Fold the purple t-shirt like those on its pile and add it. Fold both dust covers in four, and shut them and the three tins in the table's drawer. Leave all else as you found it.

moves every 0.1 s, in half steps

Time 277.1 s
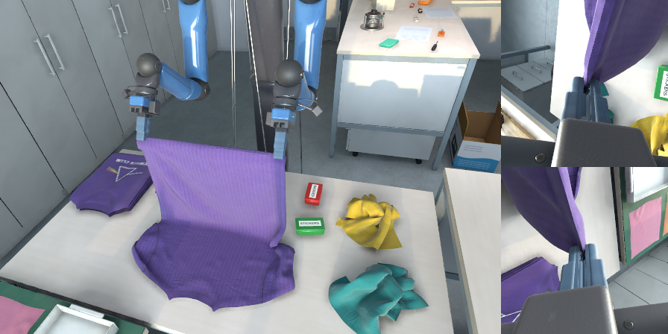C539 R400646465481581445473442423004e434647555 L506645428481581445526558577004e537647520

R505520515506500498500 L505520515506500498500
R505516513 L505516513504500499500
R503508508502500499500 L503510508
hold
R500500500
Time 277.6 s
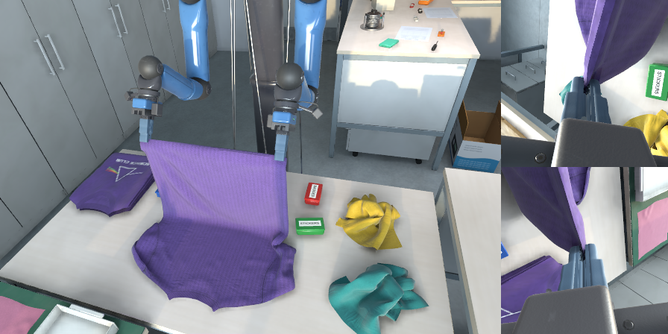C539 R401648467482583447473444422004e435648558 L507649431482583447527556578004e538648523

hold
hold
hold
hold
B495500500
B482500500
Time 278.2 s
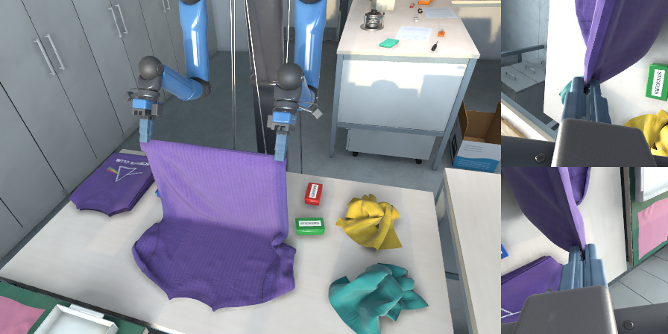C539 R401649467482583447473444422004e435648558 L507649431482583447527556578004e538648523

B466500500
B454500500
B451500500
L506490517 B455500500
B467500500
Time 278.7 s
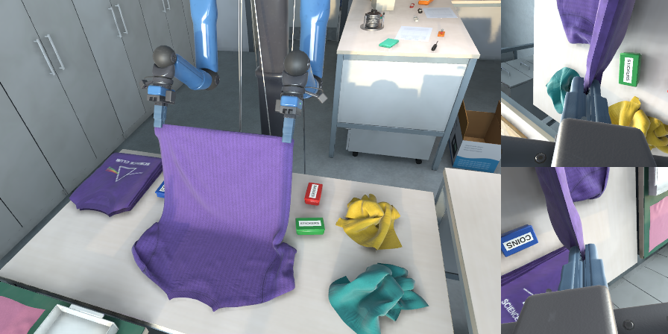C539 R409648491482583447473444422004e442648580 L515648454482582446527557578004e545648545

L495506487502500499500 B484500500
hold
hold
hold
hold
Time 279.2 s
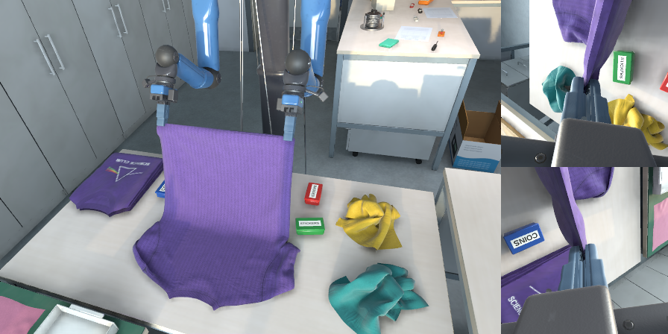C539 R409650491482583448473445421004e444648584 L515649454482583448527555579004e546648548

hold
hold
hold
hold
hold
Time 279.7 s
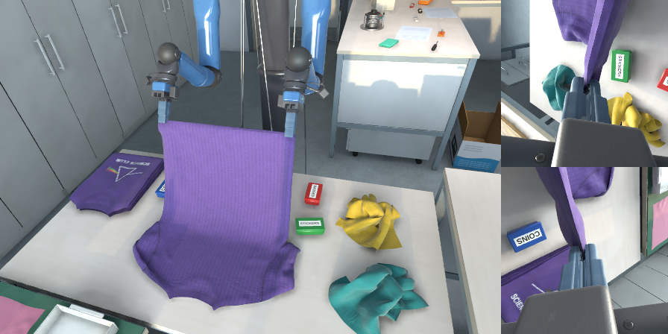C539 R411648494482583447473444422004e444648584 L516648458482583447527556578004e547648549

B500500500
hold
hold
R505506513502500499500 L505506513502500499500
R506518517504500499500 L506518517504500499500
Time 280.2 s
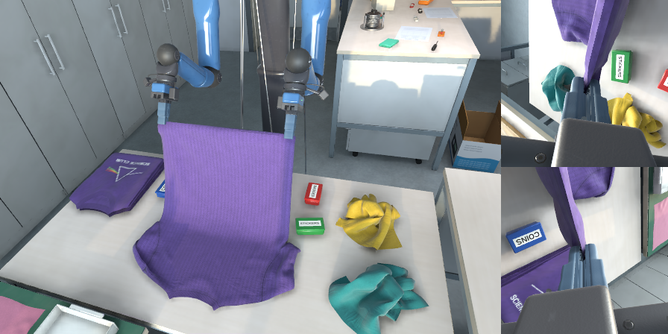C539 R410649494482583448473445421004e444648585 L516649458482583448527555579004e547648549

R506526517506500498500 L506526517506500498500
R507530519506500498500 L506530517506500498500
R508534523506500498500 L508534523506500498500
R509536526508500497500 L509534526508500497500
R510538528508500497500 L510538530508500497500
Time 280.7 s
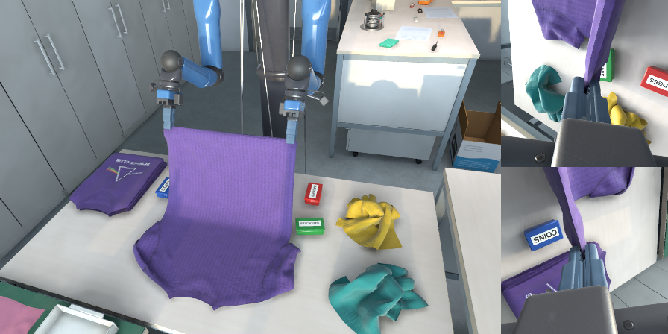C539 R412658500484587453472450418004e447649591 L518658463484587453528550582004e549649556

R510540530508500497500 L510540530508500497500
R510544530509500497500 L510544530509500497500
R509546531509500497500 L510546530509500497500
R509548533509500497500 L510548530509500497500
R511548532509500497500 L511550532511500496500
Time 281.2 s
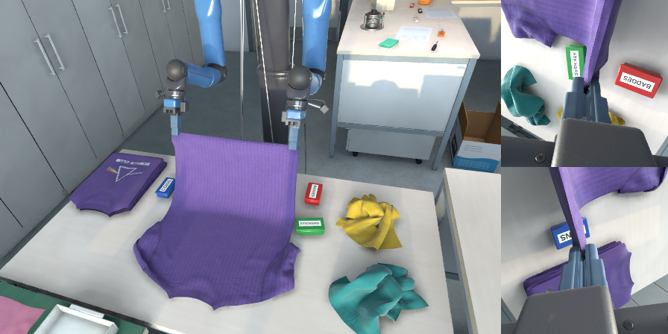C539 R415671508486591460470458414004e450650600 L521671472486591460530542586004e552650565

R511550532511500496500 L513550531511500496500
R512552534511500496500 L514552533509500497500
R512552534509500497500 L512554534509500497500
R512554534509500497500 L511552532511500496500
R512554534511500496500 L512554534511500496500
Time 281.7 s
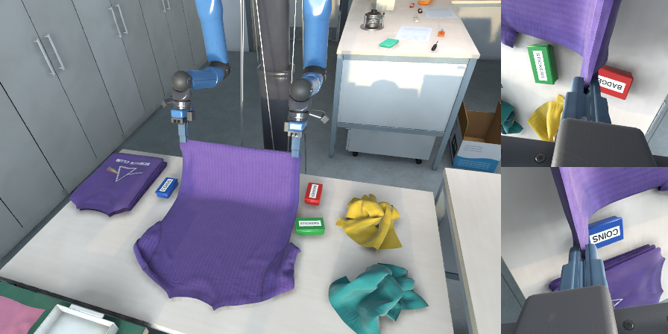C539 R419686517490595469469468411004e453649608 L524686481490595470531532590004e554649572

R511554532511500496500 L511554532509500497500
R511554532511500496500 L511554532511500496500
R510552530509500497500 L511552532511500496500
R510552530509500497500 L510552530509500497500
R510552530509500497500 L510552530509500497500
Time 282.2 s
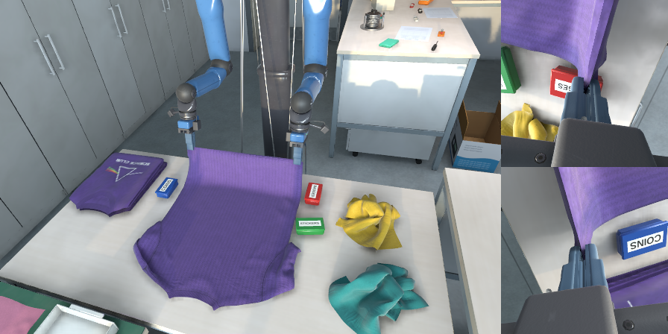C539 R422701526493598479468478408004e455649613 L527701490493598479532522592004e556649578

R509550526509500497500 L510550528509500497500
R508550525509500497500 L509548526509500497500
R508548525509500497500 L508546523509500497500
R507544521509500497500 L507546521509500497500
R507542519508500497500 L508544516508500497500
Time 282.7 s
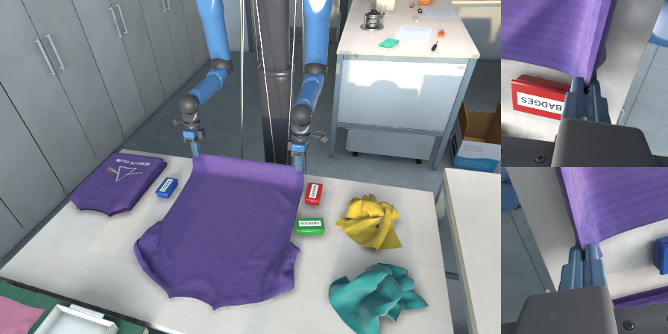C539 R424715533496599488468487406004e455648614 L530715497496599488532512594004e557648579

R506540517508500497500 L508540516506500498500
R505536515508500497500 L505536515506500498500
R505532513506500498500 L505532513508500497500
R504530511504500499500 L504528511506500498500
R503524509504500499500 L503524509504500499500
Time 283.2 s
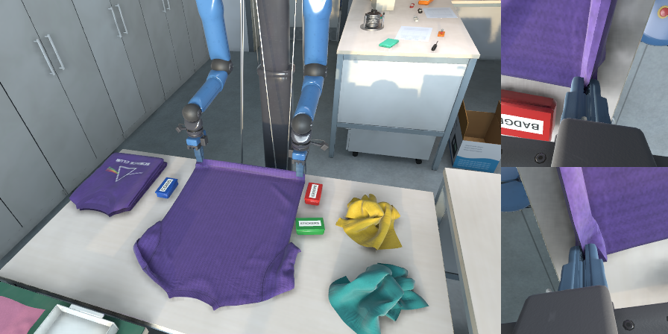C539 R425725537498600494467494406003e455649613 L531725500498600494533506594004e556649578

R502514506 L502514506
L501504502
hold
hold
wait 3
R499500498 L499500498
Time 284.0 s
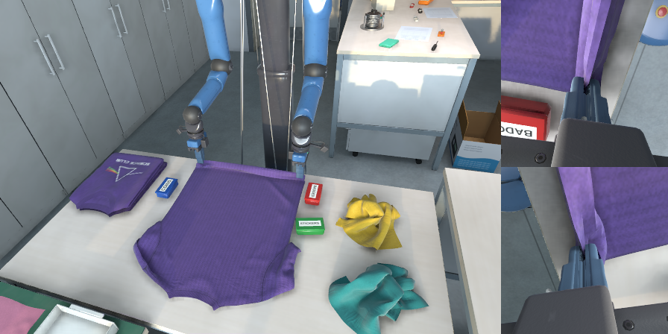C539 R426727538499600495467495406003e455649613 L531727501498600495533505594004e556649578

hold
hold
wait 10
R501504504499500503500 L501504504498500501497
R503510508497500503503 L503510508496500499500
R503510509496500501500 L503510509496500499500
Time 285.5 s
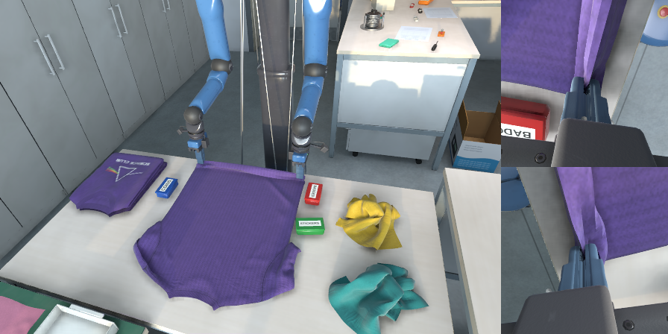C539 R426728538497600494468493406003e455649614 L531728502498600494533507594004e556648579

R501508510496500501505 L503508509496500501510
R501506510496500501500 L503506508494500502504
R503504508496500501507 L503506509496500501511
R503502508 L503504509500500500500
R503500508502500499507 L503502508502500499508
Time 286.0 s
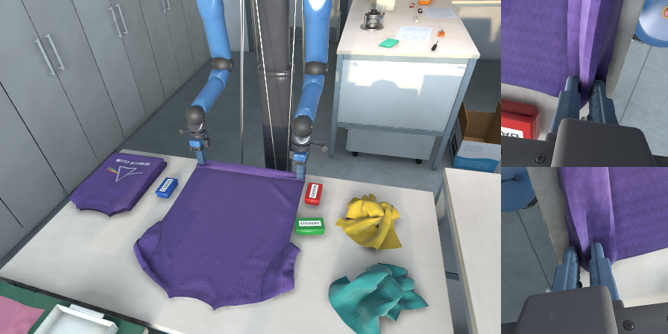C539 R426729541496600491468490406014e457648617 L532729504497600491533510594014e558648582

R503500508 L502500506502500499500
R503500508502500499507 L502500506504500499507
R503500509504500499500 L503500508
R503500509 L503500509502500499503
R504500511502500499500 L505500513502500499500
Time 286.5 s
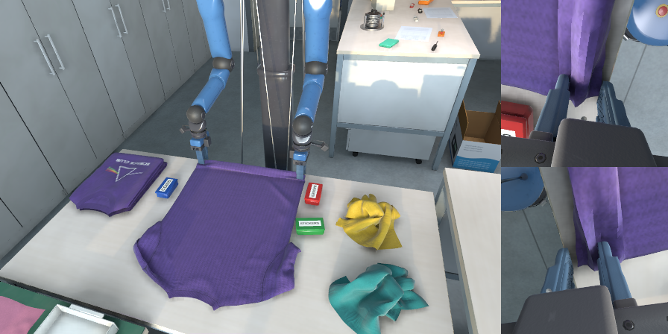C539 R427730543497600493468493406028e457648618 L533730506498600493533507594031e558648583

R505500515502500499504 L506500517502500499500
R507500521504500499500 L508500523504500499500
R509500526 L509500526
R510500530502500499500 L510500528502500499500
R511500532502500499500 L511500532502500499503
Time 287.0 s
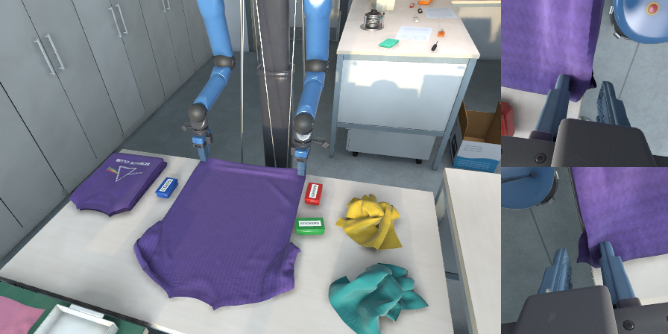C539 R429730549498600496467495406032e459647622 L535730513499600495533505594031e559647588

R511498532502500499500 L511498532502500499500
R511498532502500499500 L511498532502500499500
R512496534 L512496534
R511492532 L511492532
R508488525 L508488525
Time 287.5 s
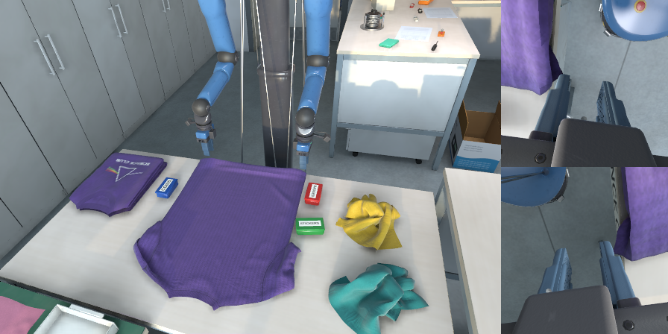C539 R432729558499600497467497406032e462644630 L538729522499600497533504594031e562644596

R505482515496500501500 L505482513496500501500
R501472502492500503500 L501472502492500503500
R498460494489500504500 L498460494489500504500
R496448489487500505500 L496448489487500505500
R495440487487500505500 L495438485487500505500
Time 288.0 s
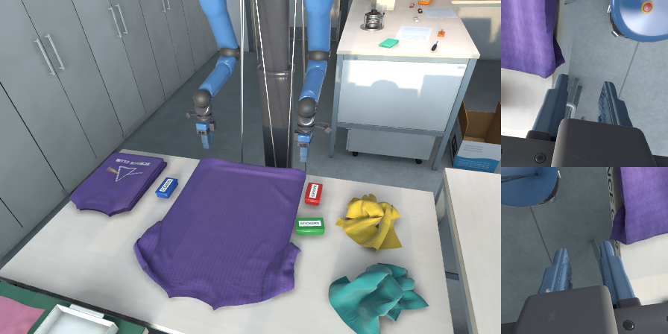C539 R433719559496599489468488406032e466641637 L538719522496599488532512594034e564641603

R495436485489500504500 L495436485489500504500
R493436481489502504500 L494438483489498504500
R495440479487512500500 L493440481490488508500
R493442475488524496500 L492442475493476511500
R490442472490528495500 L492442471496472512500
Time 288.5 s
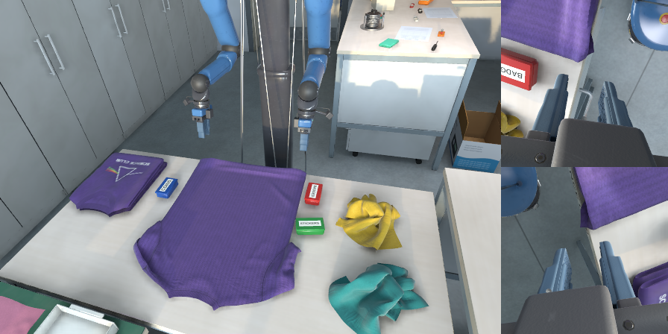C539 R431702553493597478459477412032e467639639 L537702517492597478522523595034e564639606

R488440466490528495500 L490442465496472512500
R486440460489528493500 L489442462495470510500
R487440456489528493500 L488442460495472510500
R486440454487528494500 L487440456494472513500
R484442455487528494500 L486442454496472512500
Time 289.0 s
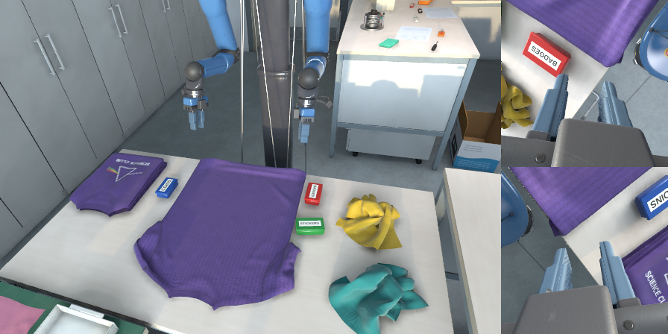C539 R428686544491595470438472427032e464643633 L534687508489595471496528596034e561642600

R484446455489528493500 L486446454496472512500
R486448454490528495500 L486446454495472510500
R488452458490528495500 L486450454495472510500
R488454460489530493500 L487454456496472512500
R489458462490532489500 L488456458496470514500
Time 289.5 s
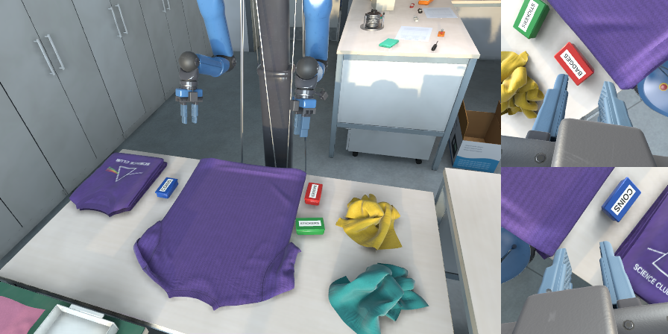C539 R424671530487592463417469453032e458647621 L530671493487592463464530588034e558647586

R492462465489532487500 L486458460500468517500
R493464467491532486500 L484460461501466516500
R493464467491532486500 L484462459501466516500
R490466465491532486500 L482464460502468518500
R491468467490534484500 L482464460502468518500
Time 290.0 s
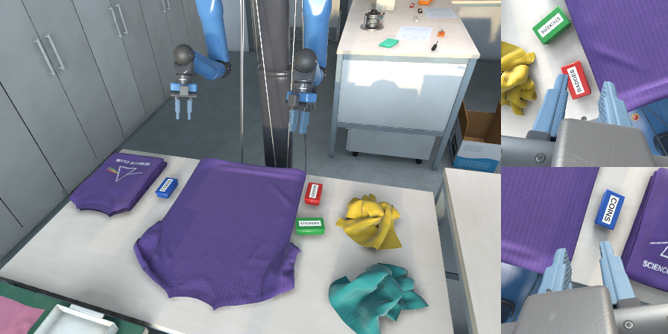C539 R421660520487590458404478484032e453649609 L525660482485590459433521571034e554649571

R493468467490534484500 L482466460501466516500
R493470467489532487500 L482468460501466516500
R493474468489532487500 L479468458502468518500
R494476470490534484500 L479470458502468518500
R494476470490534484500 L481472458500466517500
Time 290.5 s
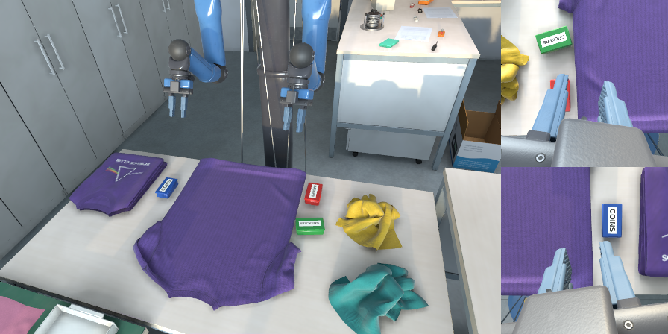C539 R419653511485588454402493518032e449649598 L520651471483588455412507546034e549649556

R494480470491530486500 L483476462501468515500
R496488482495518491500 L488486477501482510500
hold
L501498502
hold
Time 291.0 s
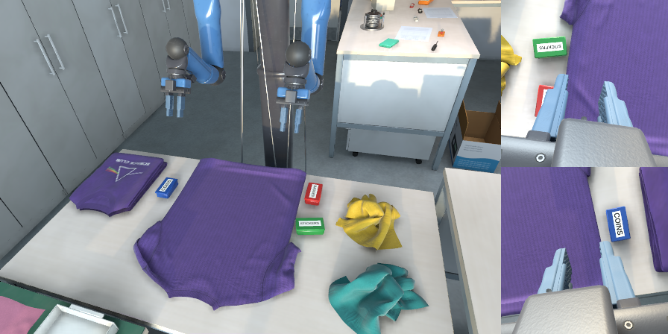C539 R418650507484587453405501533032e448649594 L517648465484587453405500533034e547648550

hold
hold
B500501498
B499506493
R502500499 B498512485
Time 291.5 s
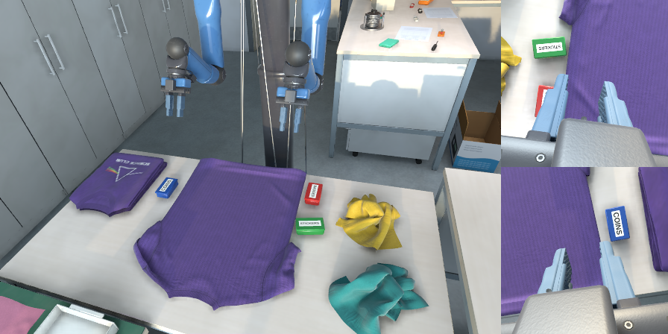C539 R418650508484587453406501533032e449649594 L517647465483587453406500534034e547648550

B497518477
B496524470
B495530464
B494535457
B494539451
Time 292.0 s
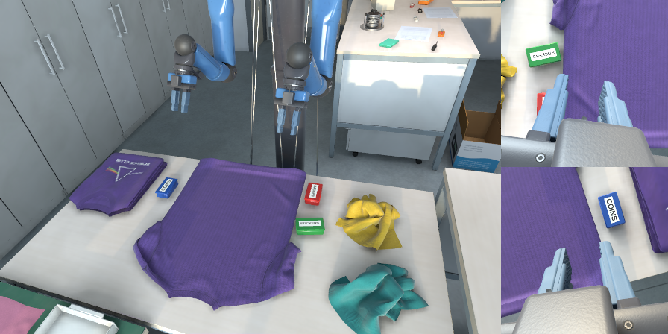C539 R422650517478587455411501545032e462649599 L514647462477587456411500545034e555648543

B494543446
B494547442
B493549439
B493551437
B493552435
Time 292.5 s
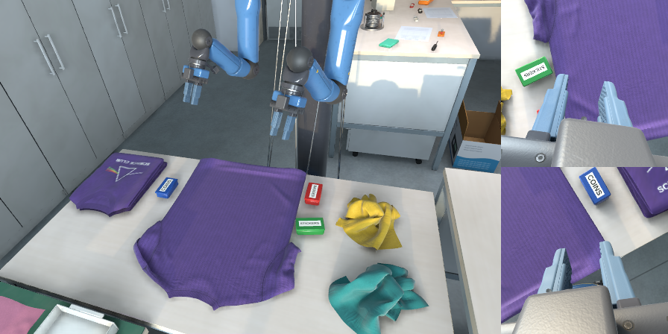C539 R430650532469587461423501564032e488649602 L508647458468587462423500564034e566648527

B493553434
B493552434
B493551436
B493550438
B493547441
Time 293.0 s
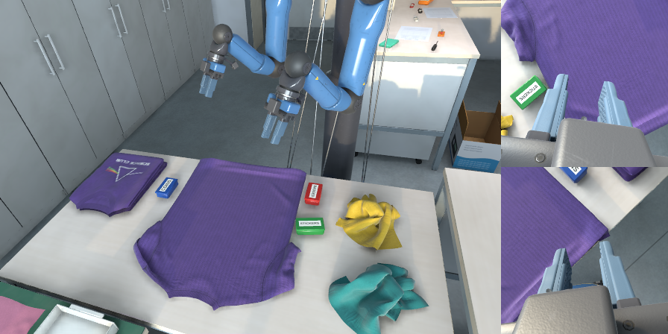C539 R442650545461587470439500580032e517649600 L501647455460587470440500580034e573648507

B494544445
B494540450
B495536455
B495531461
B496526468
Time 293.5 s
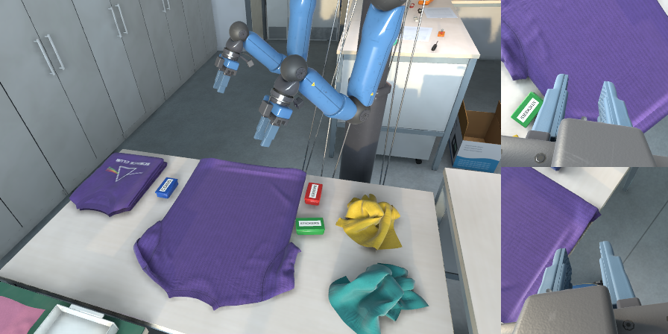C539 R455650554455587479458500591032e538649593 L494647453455587480458500591034e575648491

B496520475
B497513482
B498507490
hold
hold
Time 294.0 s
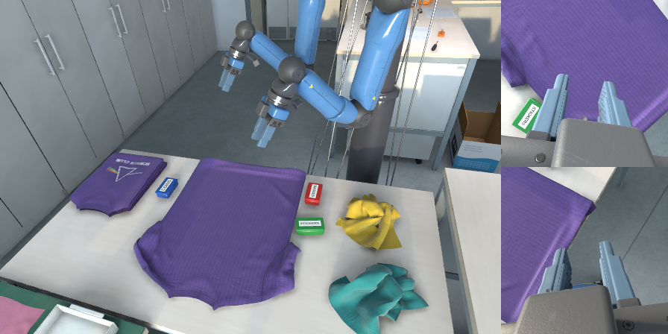C539 R460650556454587481463500593032e544649590 L492647453454587482464500593034e576648486

hold
hold
hold
hold
hold
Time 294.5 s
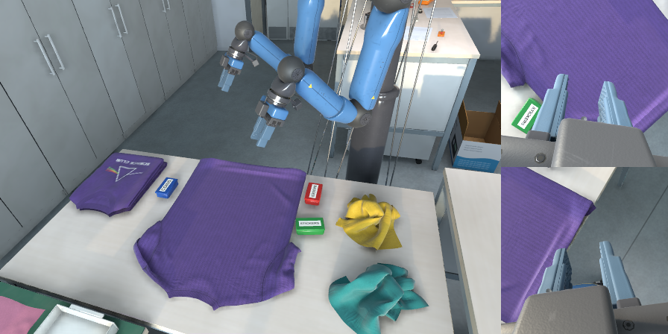C539 R459650556454587481463500593032e544649590 L492648454454587482464500593034e576648487

hold
hold
hold
R500504500 L500504500
R500512500e500514500 L500514500e500514500
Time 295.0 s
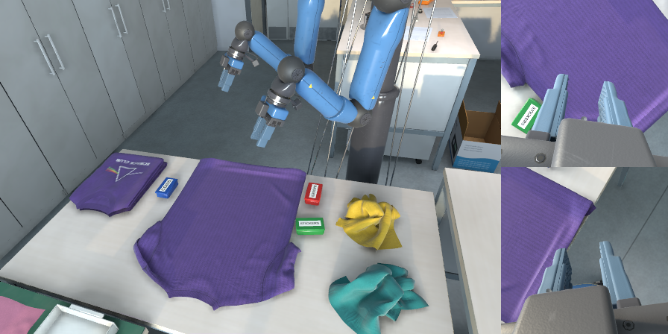C539 R459650556454587481463500593032e544649590 L492648454454587482464500593034e576648487

R502524501e498528499 L502524501e498528499
R500534500e498538499 L500534500e498538499
R500542500e502540501 L498542499e502540501
R500552500e507542503 L500550500e507542503
R500550500e506540502 L502548501e506542502
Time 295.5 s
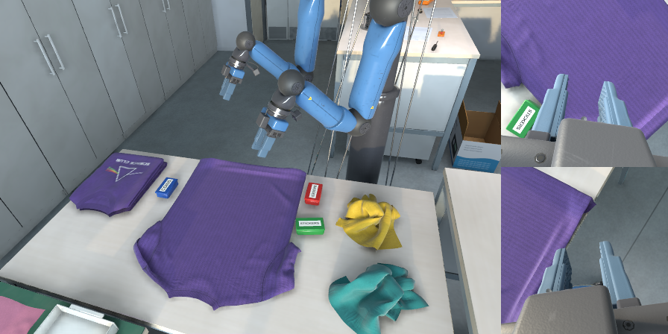C539 R459659556454587481463500593032e545659590 L492657454454587482464500593034e576658487

R500542500e502540501 L502542501e502540501
R502538501e500540500 L500538500e500540500
R500538500e500540500 L500540500e500540500
R500538500e498540499 L500538500e498540499
R500538500e498540499 L500538500e498540499
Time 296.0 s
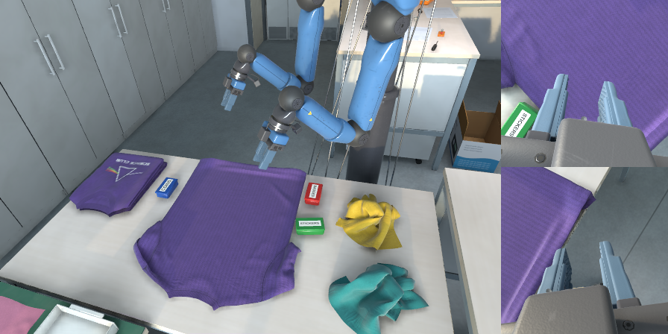C539 R459673556454587481463500593032e545670591 L492670454454587482464500593034e577669487

R500540500e500540500 L500540500e500540500
R500538500e498540499 L500538500e500540500
R502538501e498540499 L500536500e498540499
R500540500e502540501 L500540500e500540500
R500540500e502540501 L500542500e502540501
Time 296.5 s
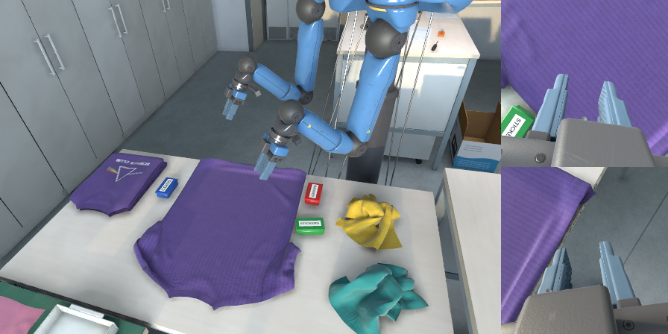C539 R459684556454587481463500593032e545682591 L492682454454587482464500593034e577681487

R500538500e498540499 L502538501e500540500
R500538500e500540500 L502538501e500540500
R500536500e498540499 L500536500e498538499
R502538501e500540500 L500538500e498540499
R500534500e496540499 L500534500e496540499
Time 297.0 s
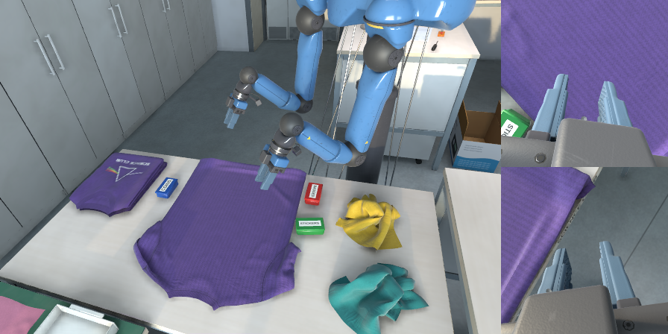C539 R459695556454587481463500593032e545693590 L492692454454587482464500593034e577692487

R500526500e491538496 L500526500e491538496
R500516500e493526497 L500516500e493524497
hold
hold
hold
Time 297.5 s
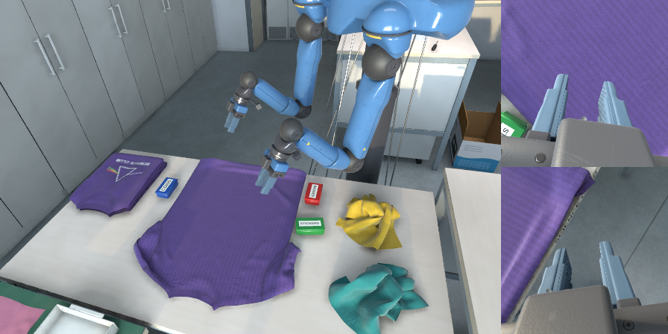C539 R459699556454587481463500593032e544698590 L492696454454587482464500593034e575697487

hold
hold
R501502486503494499506 L502502494
R504502474503486497510 L502502490501498498500
R506504468504482495500 L503502486501496498500
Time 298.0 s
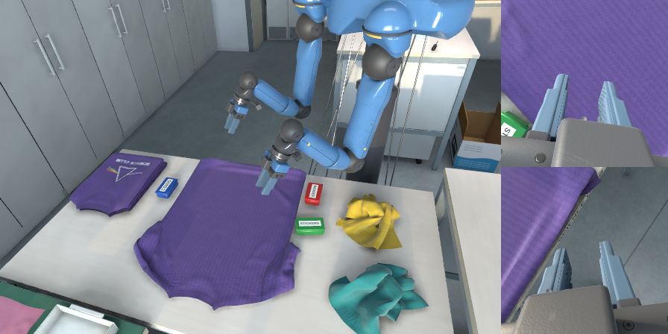C539 R460699553456588480458500591032e542698589 L492697453454587482463500593034e575697486

R507506466504482495516 L504500484501496498500
R506506464506480496500 L504500484503496499500
R507508462507478494508 L504502484503496499500
R508510462507476494500 L507502483501496498500
R509512461507474494507 L507502481501496498500
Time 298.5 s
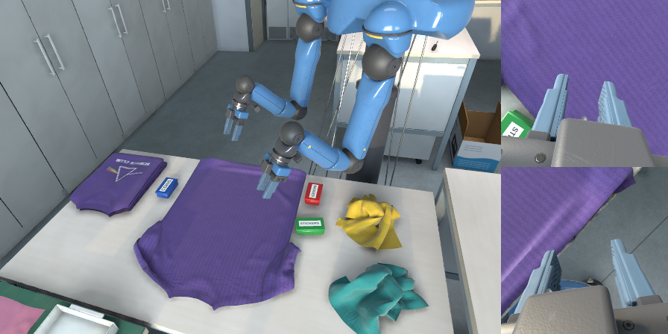C539 R461701544464591478443497582054e538697586 L493697449456588482460499592034e574697485

R512514459507474492500 L505502481501494498500
R512516458507474492508 L506502479501494498500
R512518458507472492500 L507502477501494496500
R514520458507470492508 L506502479503494497500
R515522461507468492500 L504502478503494499500
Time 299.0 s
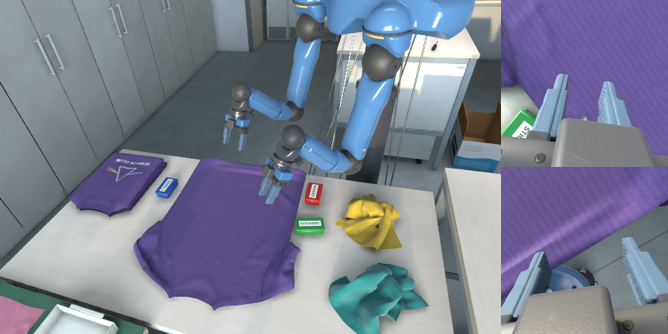C539 R465706531478595477421497561077e533696581 L495698442459589481454498589034e573696483

R515524461507468492508 L507504477501494498503
R515526461507468492500 L508502475501494496500
R515526463507468492505 L508502475501494496500
R517530464507474494500 L506502474501494496500
R518534464506482496500 L507504472503494497500
